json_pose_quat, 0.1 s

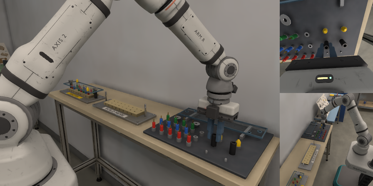R 582 -205 48, 0 0 -100, 15 -99 0, 17. Base. Camera 48 -515 373, 58 76 -29, 80 -61 -1
{"arm": {"position": [0.582, -0.205, 0.048], "rotation": [0.001, 0.997, 0.074, 0.002], "gripper": 0.017}, "base": [0.000, 0.000, 0.000]}

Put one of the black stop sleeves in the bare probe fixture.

{"arm": {"position": [0.582, -0.204, 0.085], "rotation": [0.001, 0.997, 0.074, 0.003], "gripper": 0.000}}
